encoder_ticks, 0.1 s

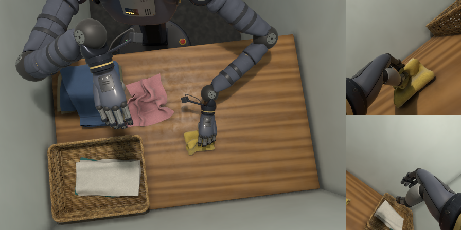R joints 99 16 -50 105 46 -99 53, 537 7 482, 47 14 -87, 83 25 50, 40, tips 15 19 124, 21 74 126, 4 74 126, -12 75 122, -27 76 109. L joints 39 59 -63 110 -10 -45 83, 608 261 44, 56 -3 -83, -83 4 -56, 2, tips 19 -46 121, 22 -65 127, 4 -61 127, -13 -54 122, -28 -55 109. Torso joints 642. Base. Camera 604 134 1169, -10 0 -100, -2 100 0
3175,2235,1478,3242,2575,927,2650,40,15,19,124,21,74,126,4,74,126,-12,75,122,-27,76,109,2495,2718,1328,3302,1930,1540,2988,2,19,-46,121,22,-65,127,4,-61,127,-13,-54,122,-28,-55,109,642,0,0,2048

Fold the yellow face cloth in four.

3175,2235,1478,3242,2575,927,2650,40,15,19,125,21,74,126,4,75,126,-12,75,122,-27,76,109,2518,2722,1318,3307,1989,1528,2956,13,14,-28,125,21,-64,125,4,-64,125,-13,-65,122,-28,-65,109,642,0,0,2048
